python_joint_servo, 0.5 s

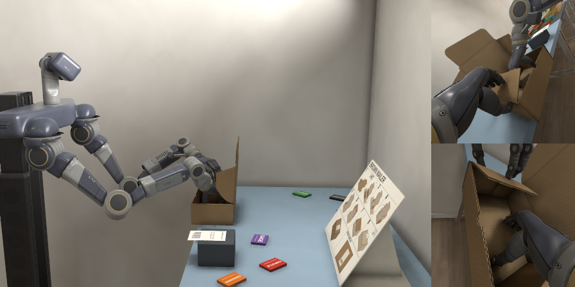R joints 2 57 -36 56 43 -69 -20, 636 14 865, 2 0 -100, 67 75 2, 95, tips 14 -9 123, 20 98 125, 3 104 124, -13 99 121, -28 100 105. L joints 0 40 22 81 48 -88 -62, 607 152 947, 35 -38 -86, -51 69 -51, 55, tips 14 -16 125, 20 -85 126, 4 -88 125, -12 -91 121, -27 -92 108. Torso joints 530. Base. Camera 728 -1708 1486, -5 98 -20, 100 5 -1
right.servo_j([0.028, 0.999, -0.630, 0.974, 0.752, -1.203, -0.357])
right.gripper.move(0.095)
right.move_thumb(0.014, -0.009, 0.123)
right.move_index(0.020, 0.098, 0.125)
right.move_middle(0.003, 0.104, 0.124)
right.move_ring(-0.013, 0.099, 0.121)
right.move_little(-0.028, 0.100, 0.105)
left.servo_j([0.002, 0.703, 0.385, 1.407, 0.832, -1.543, -1.080])
left.gripper.move(0.055)
left.move_thumb(0.014, -0.016, 0.125)
left.move_index(0.020, -0.085, 0.126)
left.move_middle(0.004, -0.088, 0.125)
left.move_ring(-0.012, -0.091, 0.121)
left.move_little(-0.027, -0.092, 0.108)
torso.move(0.530)
base.move(0.000, 0.000, 0.000)

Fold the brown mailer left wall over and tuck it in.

right.servo_j([0.026, 0.972, -0.636, 0.944, 0.756, -1.182, -0.381])
right.gripper.move(0.079)
right.move_thumb(0.015, 0.004, 0.126)
right.move_index(0.020, 0.095, 0.126)
right.move_middle(0.004, 0.100, 0.125)
right.move_ring(-0.012, 0.100, 0.121)
left.servo_j([-0.044, 0.727, 0.225, 1.467, 0.499, -1.561, -0.930])
left.gripper.move(0.070)
left.move_thumb(0.015, -0.004, 0.124)
left.move_index(0.021, -0.091, 0.125)
left.move_middle(0.004, -0.089, 0.126)
left.move_ring(-0.012, -0.087, 0.121)
left.move_little(-0.027, -0.089, 0.109)
torso.move(0.529)
